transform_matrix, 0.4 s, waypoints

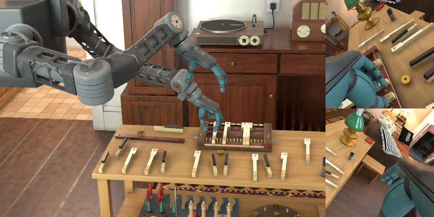R 587 -60 406, 0 0 -100, 100 0 0, 96, tips 15 -12 123, 21 106 124, 4 106 125, -13 107 122. L 570 292 94, 3 0 -100, -100 -4 -3, 21, tips 15 -29 125, 24 -65 126, 6 -65 125, -10 -41 66. Base. Camera 768 -1673 1019, -18 90 -39, 98 18 -4
right matrix: 0.000 1.000 0.000 0.587 1.000 0.000 0.000 -0.060 0.000 0.000 -1.000 0.406; gripper: 0.096; thumb: 0.015 -0.012 0.123; index: 0.021 0.106 0.124; middle: 0.004 0.106 0.125; ring: -0.013 0.107 0.122
left matrix: 0.037 -0.999 0.027 0.570 -0.999 -0.037 -0.001 0.292 0.002 -0.027 -1.000 0.094; gripper: 0.021; thumb: 0.015 -0.029 0.125; index: 0.024 -0.065 0.126; middle: 0.006 -0.065 0.125; ring: -0.010 -0.041 0.066
base: 0.000 0.000 0.000

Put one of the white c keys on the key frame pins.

left matrix: -0.005 -1.000 0.003 0.536 -1.000 0.005 -0.005 0.140 0.005 -0.003 -1.000 0.084; middle: 0.006 -0.065 0.126
